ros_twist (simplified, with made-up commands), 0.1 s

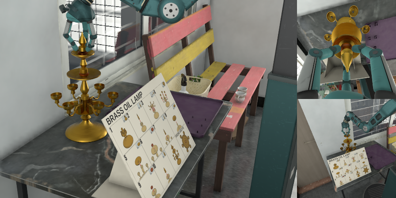R 552 272 349, 0 -1 -100, -54 -84 1, 33, tips 0 -25 152, 21 12 152, -22 12 152. Base. Camera -354 1245 718, 49 -77 -40, -84 -55 3

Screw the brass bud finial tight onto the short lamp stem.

twist: {linear: {x: 0.000, y: 0.000, z: 0.000}, angular: {x: -0.02, y: -0.01, z: 2.22}}
gripper: {position: 0.038}
thumb: {thumb_x: 0.000, thumb_y: 0.000, thumb_z: 0.000}
index: {index_x: 0.000, index_y: 0.000, index_z: 0.000}
middle: {middle_x: 0.000, middle_y: 0.000, middle_z: 0.000}
cmd_vel: {linear: {x: 0.000, y: 0.000}, angular: {z: 0.00}}
